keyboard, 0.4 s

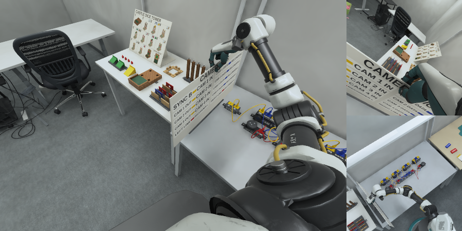R 190 388 602, -3 100 3, -74 -4 67, 0, tips 15 41 124, 24 52 125, 6 53 125, -10 43 56, -22 42 51. Base. Head -29 50. Camera 1542, 0 77 64, 100 0 0

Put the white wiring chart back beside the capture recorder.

> a5 r48 s2 e4
